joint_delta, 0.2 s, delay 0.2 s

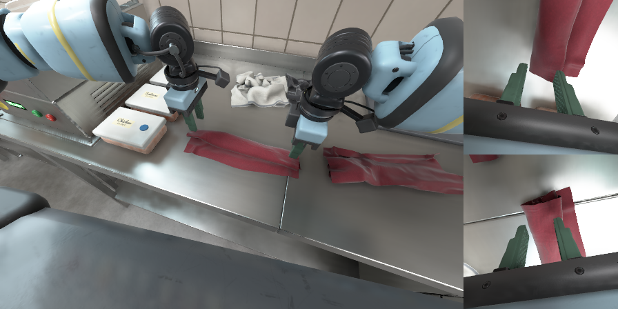R joints 125 28 -91 107 92 -89 -5, 481 -88 64, 7 1 -100, -99 11 -7, 35. L joints 131 40 -99 104 -84 84 -34, 517 181 65, 7 -1 -100, -99 13 -7, 37. Torso joints 381. Base. Head 12 54. Camera 195 14 393, 57 12 -81, 20 -98 0

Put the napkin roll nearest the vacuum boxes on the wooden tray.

R484486510430555478446502 L488465503421555544453500 B500500500
